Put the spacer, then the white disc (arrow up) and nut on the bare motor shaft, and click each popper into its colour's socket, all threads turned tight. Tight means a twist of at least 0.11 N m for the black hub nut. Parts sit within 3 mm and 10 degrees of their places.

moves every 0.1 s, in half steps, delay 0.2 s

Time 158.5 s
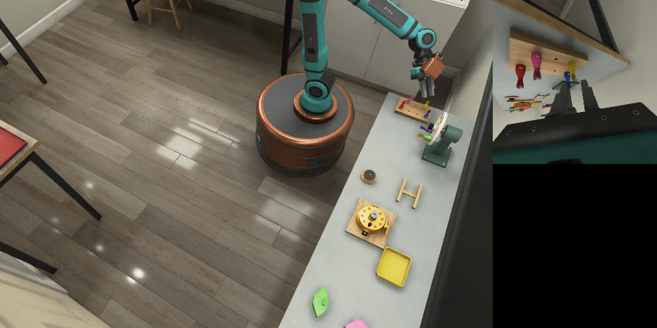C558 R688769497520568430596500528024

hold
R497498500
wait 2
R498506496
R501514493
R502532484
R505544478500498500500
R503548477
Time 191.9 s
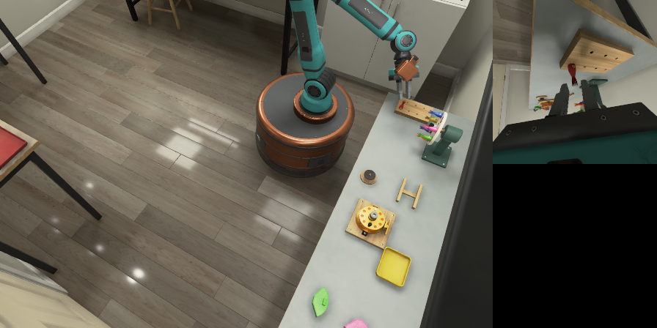C558 R664773496510570429599500513024

R500534484
R499522492
hold
hold
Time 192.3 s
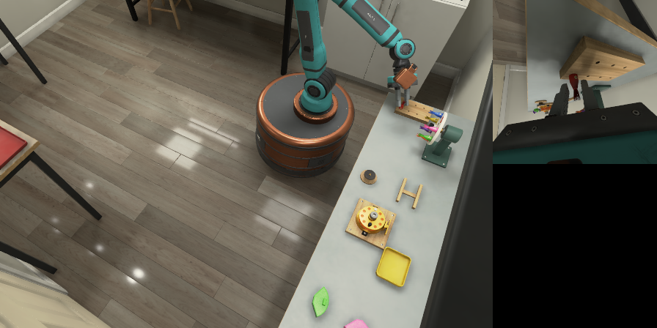C558 R664780493509570429599500513024

hold
R499498502500500500476
hold
hold
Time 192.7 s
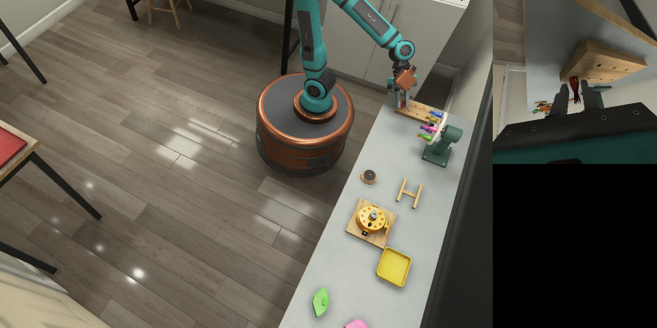C558 R664780492509570429599500513016

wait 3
R498496499
R498492499
R498486499
R497478500500502497500
R495466496502508491500
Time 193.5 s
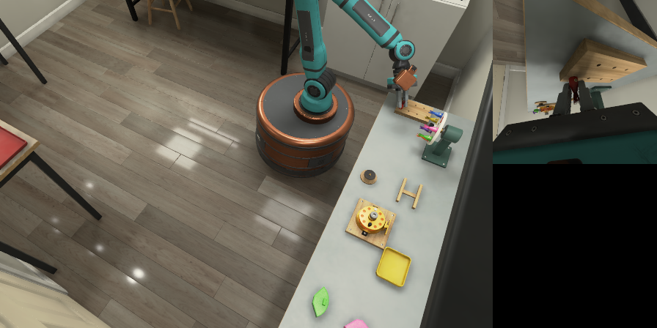C558 R664779492509570429599500513015

R493454489506516479500
R487442477512530463500
R485432465518546445500
R479428450525562427500
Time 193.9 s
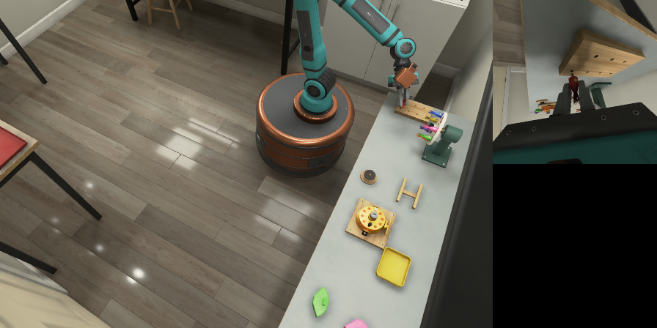C558 R663775491510570430599495509015

R477428439530572417500
R475430429533578411500
R476432422534582407500
R479434414534582407500
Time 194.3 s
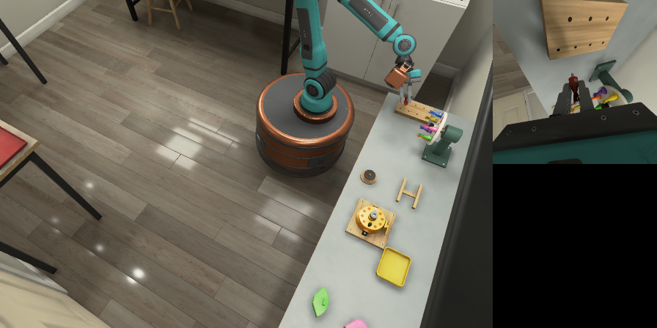C558 R660764484516574435588459475015

R483436409535582405500
R490438403535580405500
R497440401535578405500
R510444401535572408500
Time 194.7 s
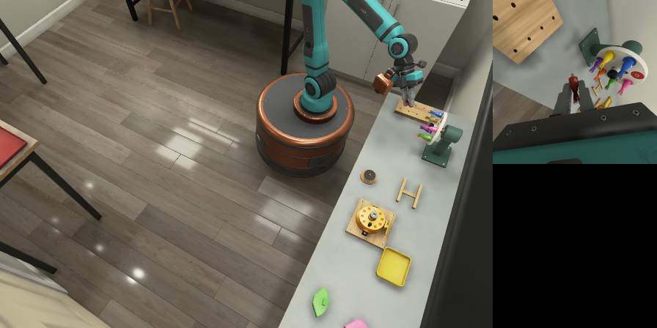C558 R657754469529575440531434432015

R521450407533566414500
R532462418529552426500
R539472432523540442500
R539480452516524461500
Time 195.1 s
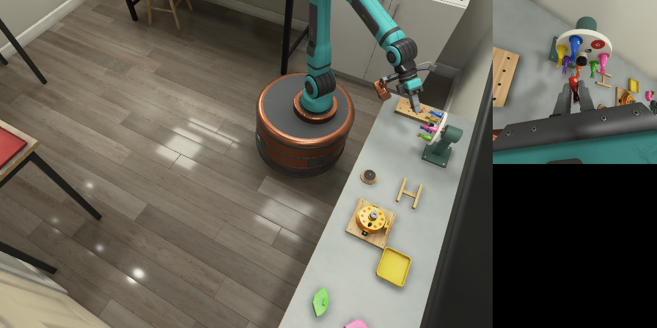C558 R659747455540570440478444420015

R535488466510514477500
R525492482504506488500
R516496490
R508498496
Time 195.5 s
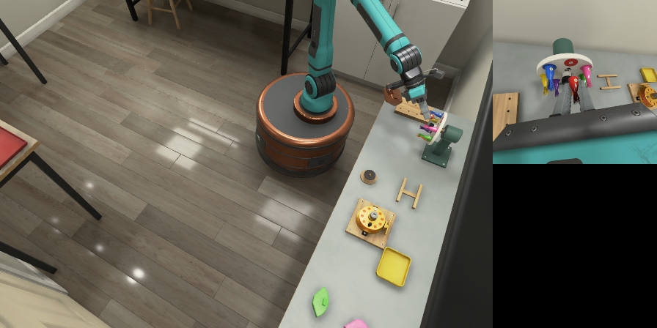C558 R665744447546566440455459420015

hold
hold
hold
hold
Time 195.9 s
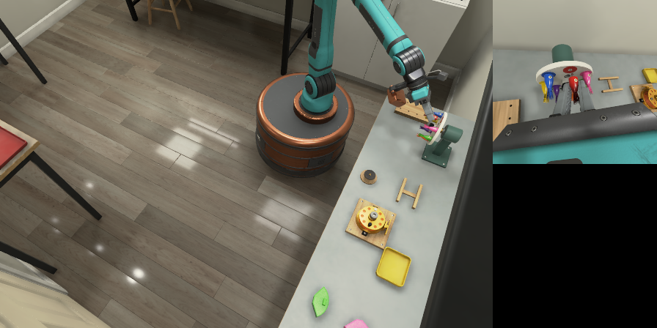C558 R667744446546565440455459421015

R502498501
R503498502
R509498502
R513496500498498499500
R515496497
R518496494
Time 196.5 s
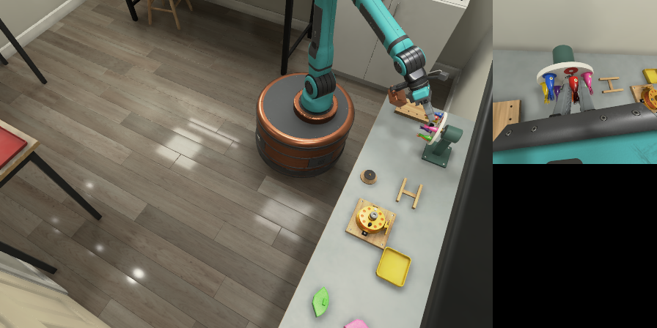C558 R668744446547565440455459420015

R516498492
R515498494
hold
hold
